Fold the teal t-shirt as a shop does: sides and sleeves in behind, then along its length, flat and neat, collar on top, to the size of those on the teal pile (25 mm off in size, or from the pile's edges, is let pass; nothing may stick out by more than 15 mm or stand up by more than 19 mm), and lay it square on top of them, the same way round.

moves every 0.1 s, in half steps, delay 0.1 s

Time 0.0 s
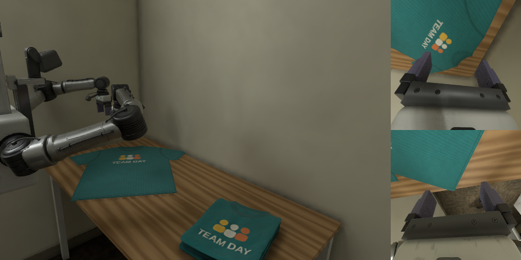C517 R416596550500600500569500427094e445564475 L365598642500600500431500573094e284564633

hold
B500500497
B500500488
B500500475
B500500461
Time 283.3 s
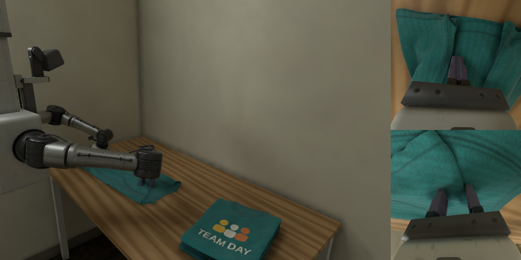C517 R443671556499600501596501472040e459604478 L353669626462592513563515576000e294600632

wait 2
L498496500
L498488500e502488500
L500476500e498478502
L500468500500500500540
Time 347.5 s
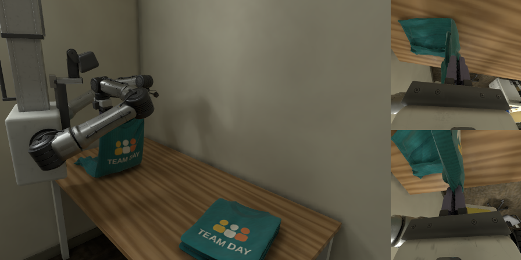C517 R388590576501600508569505428004e445554515 L428590613491600499569505428004e362561653

hold
hold
hold
hold
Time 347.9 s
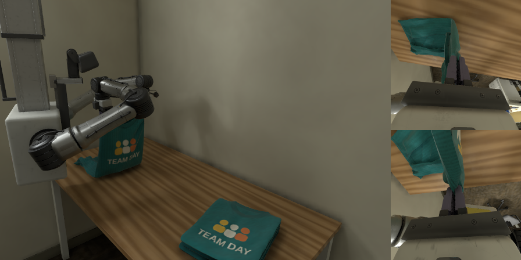C517 R388590576501600508569505428004e445554515 L428590613491600499569505428004e362561653

hold
hold
hold
hold
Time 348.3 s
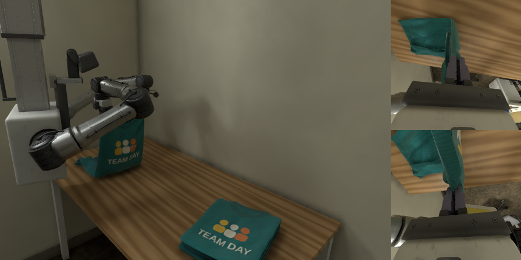C517 R388590576501600508569505428004e445554515 L428590613491600499569505428004e362561653

hold
hold
hold
hold
hold
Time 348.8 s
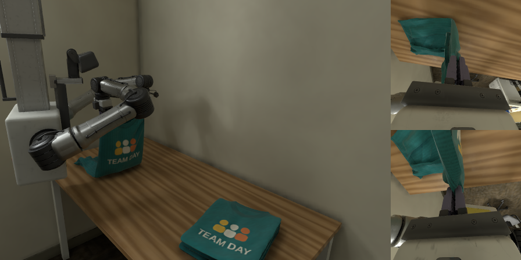C517 R388590576501600508569505428004e445554515 L428590613491600499569505428004e362561653

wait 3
R500496500 L500496500
R500490500e500488500 L500490500e500490500
R500482500e500478500 L500482500e500480500
R500474500e500472500 L500474502e500472500
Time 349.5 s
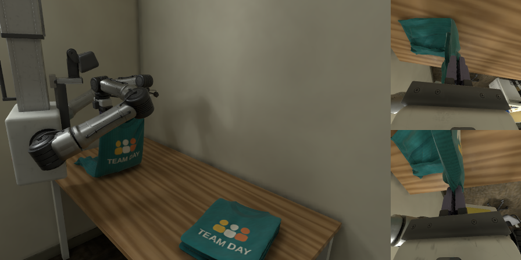C517 R388588575501600508569505428004e445552515 L428588613491600499569505428004e362559653

R500470500e500468500 L500468502e500468500
R500460500e500460500 L500460500e500462500
R500454500e500456500 L500454500e502456498
R500448500e498452500 L502448500e502454498
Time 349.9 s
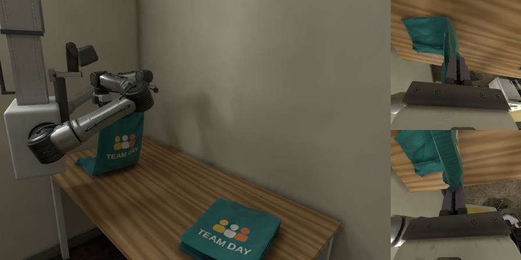C517 R388581575501600508569505428004e445544515 L428581613491600499569505428004e362551653

R500448500e498452500 L502448500e500452498
R500450500e498454500 L500452500e500454498
R500460500e500460500 L500460500e500458500
R500462500e500460500 L500460500e500460500
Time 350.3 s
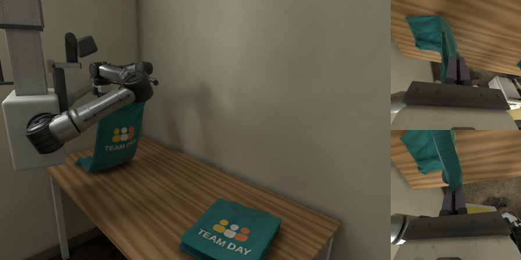C517 R388570576501600508569505428004e445534515 L428570613491600499569505428004e362542653

R500460500e500458500 L500458500e500460500
R500458500e500458500 L500458500e500460500
R500458500e500458500 L500458500e500460500
R500460498e500460500 L500460500e500460500
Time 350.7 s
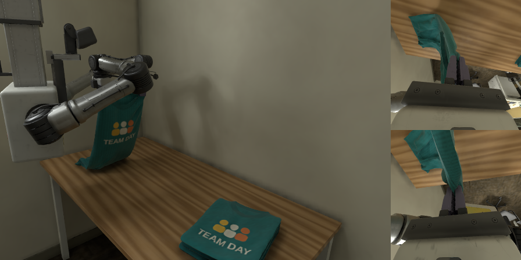C517 R388562576501600508569505428004e445526515 L428562613491600499569505428004e362533653

R500460500e500460500 L500460500e500460500
R500460500e500460500 L500462500e500460500
R500460500e500460500 L500460502e500460500
R500460500e500460500 L502460502e500460500
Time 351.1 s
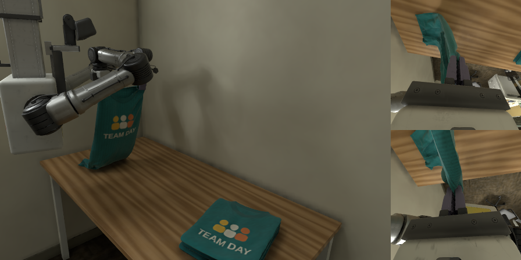C517 R388554576501600508569505428004e445517515 L428554613491600499569505428004e362525653

R500460500e500460500 L502460500e500460500
R500460500e500460500 L500460498e500460500
R500460500e500460500 L500460500e500460500
R500460500e500460500 L500460500e500460500
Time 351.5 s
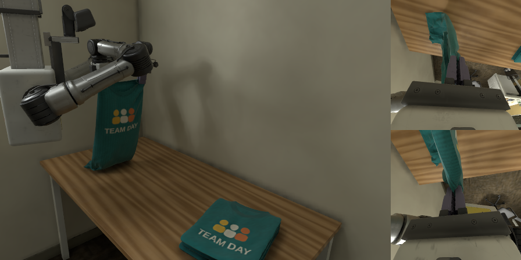C517 R388544576501600508569505428004e445509515 L428544613491600499569505428004e362516653

R500460500e500460500 L500460500e500460500
R500460500e500460500 L500460500e500460500
R500462500e500460500 L500460500e500460500
R500458500e500460500 L500458500e500460500
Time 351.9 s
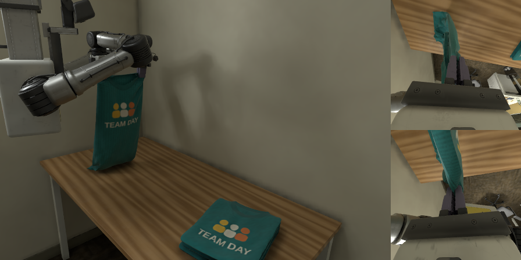C517 R388537576501600508569505428004e445500515 L428537613491600499569505428004e362508653

R500458500e500460500 L500458500e500460500
R500460500e500460500 L500462500e500460500
R500462500e500460500 L500462500e500460500
R500460500e500460500 L500458500e500460500
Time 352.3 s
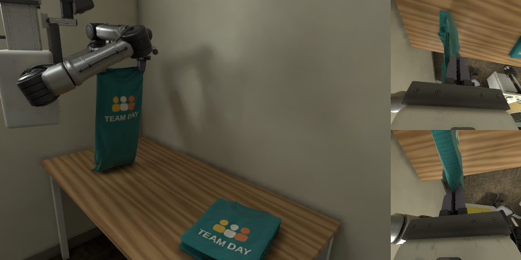C517 R388528576501600508569505428004e445492515 L428528613491600499569505428004e362499653

R500460500e500460500 L500458502e500460500
R500460500e500460500 L502460502e500460500
R500460498e500460500 L500460500e500460500
R500460500e500460500 L500460498e502460500
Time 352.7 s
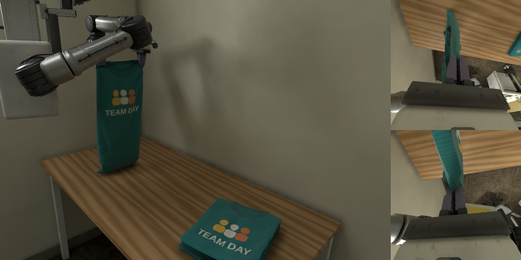C517 R388519575501600508569505428004e445483515 L428519613491600499569505428004e362491653

R500460500e500458500 L500460500e500460500
R500460500e500458500 L500460500e500460500
R500458500e500458500 L500460500e500458500
R500464500e502462502 L500464500e500460500
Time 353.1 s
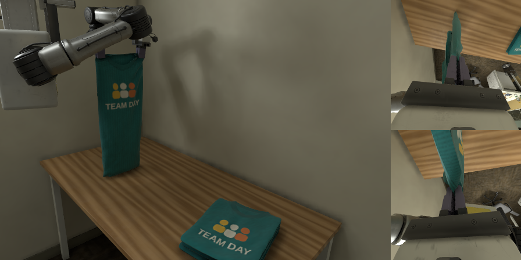C517 R388510575501600508569505428004e445475515 L428510613491600499569505428004e362482653

R500470500e502466502 L500470502e500464502
R500478500e502474502 L500478500e500474502
R500486500e500484500 L500486500e500484500
hold
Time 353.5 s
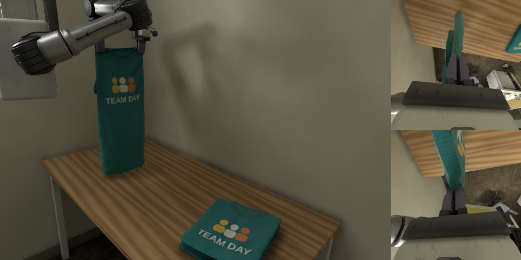C517 R388506576501600508569505428004e445469515 L428506613491600499569505428004e362476653

hold
hold
hold
hold
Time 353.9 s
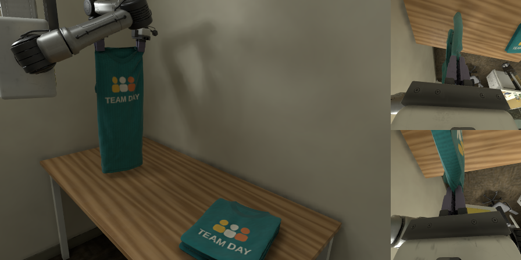C517 R388505575501600508569505428004e445469515 L428505613491600499569505428004e362476653

hold
hold
hold
hold
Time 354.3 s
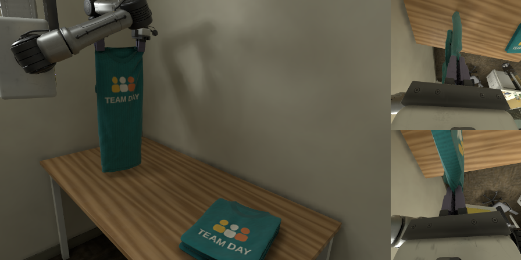C517 R388505576501600508569505428004e445469515 L428505613491600499569505428004e362476653

hold
hold
hold
hold
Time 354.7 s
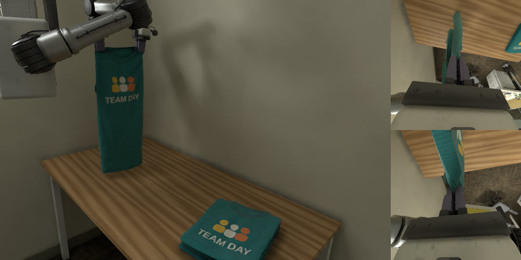C517 R388505575501600508569505428004e445469515 L428505613491600499569505428004e362476653

hold
hold
hold
hold
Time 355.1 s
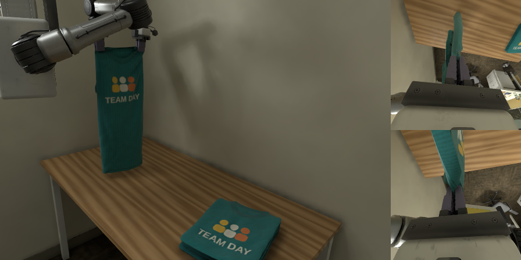C517 R388505575501600508569505428004e445469515 L428505613491600499569505428004e362476653

hold
hold
hold
hold
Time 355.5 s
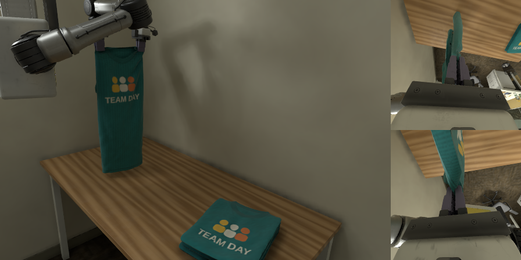C517 R388505576501600508569505428004e445469515 L428505613491600499569505428004e362476653

hold
hold
hold
hold
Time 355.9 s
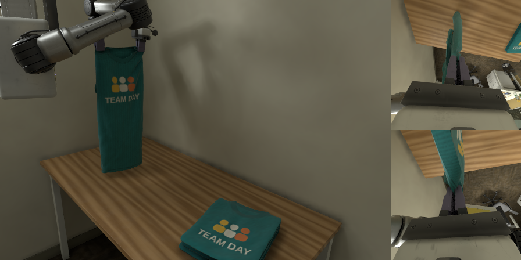C517 R388505576501600508569505428004e445469515 L428505613491600499569505428004e362476653

hold
hold
hold
hold
hold
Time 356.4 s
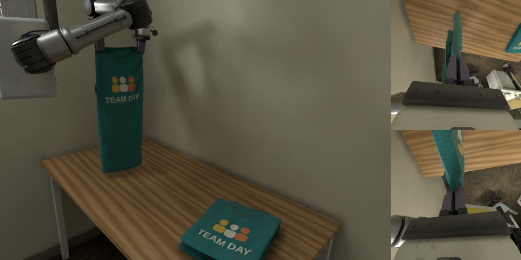C517 R388505576501600508569505428004e445469515 L428505613491600499569505428004e362476653

hold
hold
hold
hold
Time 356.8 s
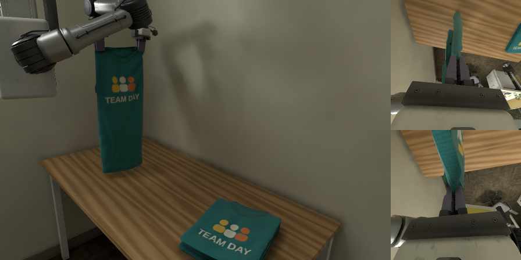C517 R388505575501600508569505428004e445469515 L428505613491600499569505428004e362476653

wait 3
R498500502 L498500502
R494500506 L496500506
R489500511 L491500512
R485500515 L485500515
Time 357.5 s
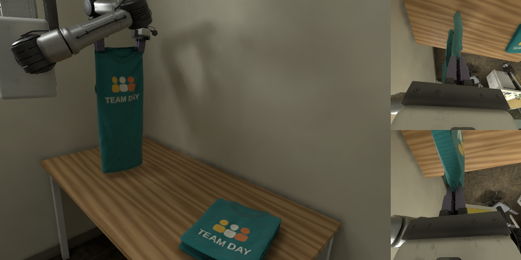C517 R387505576501600508569505428004e444469516 L427505614491600499569505428004e361477654

R479500521502500498500 L479500521
R475500525 L475500527
R468500532 L470500533
R464500536 L466500536e459502520
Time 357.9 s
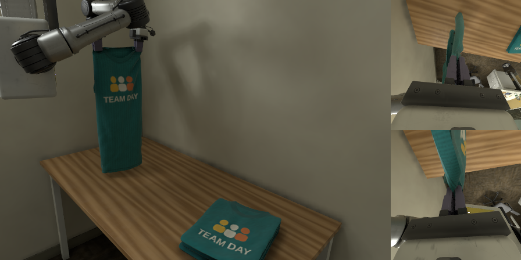C517 R382505582502600509569505428004e440468522 L422506620492600499569505428004e355478657

R460502542502502498500 L462500540e449488517
R458502544 L458500542e443488517
R458502542502500498500 L458502542e447500517
R462500538 L462502540
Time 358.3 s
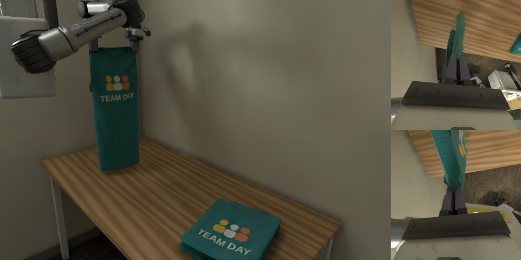C517 R374506590503599510568505427004e431467531 L414506627492600498569505428004e344477661

R468500534 L468500534
R472500529 L472500529
R477500523502500498500 L479500523
R481500517 L483500519
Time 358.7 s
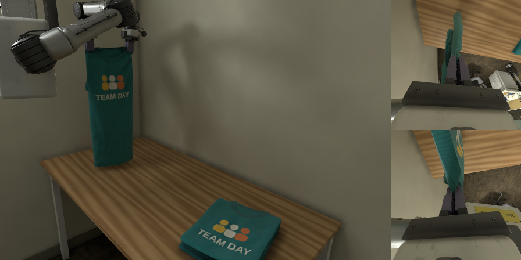C517 R367506597504599511569505427004e425466537 L407506635492600499569505428004e337479664

R489500511 L489500513
R494500508 L494500508
hold
hold
